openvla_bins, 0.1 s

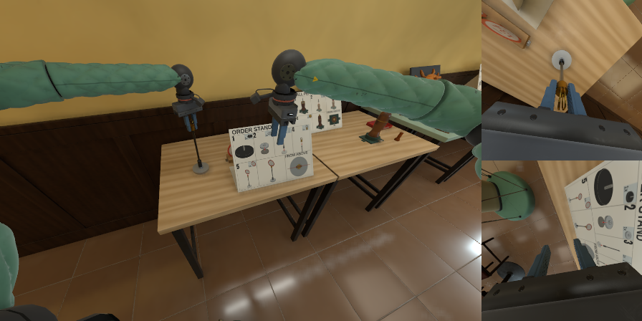R 127 -82 559, 0 77 64, -21 -62 75, 46. L -223 -152 737, 0 77 64, -74 43 -52, 21. Camera 618, 0 -77 -64

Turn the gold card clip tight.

128 128 128 128 128 128 106 128 128 128 129 160 155 0
